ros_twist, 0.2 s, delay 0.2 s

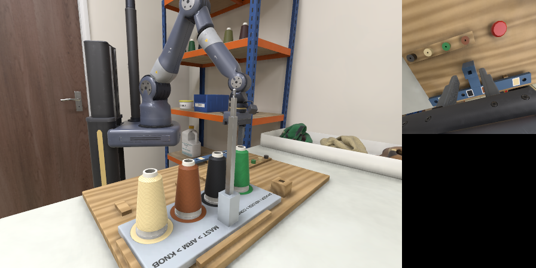R 380 -236 99, -1 1 -100, -84 -55 0, 42. Base. Camera 150 -935 284, 13 97 -21, 99 -13 2

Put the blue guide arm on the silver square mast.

twist: {linear: {x: -0.001, y: 0.000, z: -0.079}, angular: {x: 0.00, y: 0.00, z: 0.00}}
gripper: {position: 0.042}
cmd_vel: {linear: {x: 0.000, y: 0.000}, angular: {z: 0.00}}
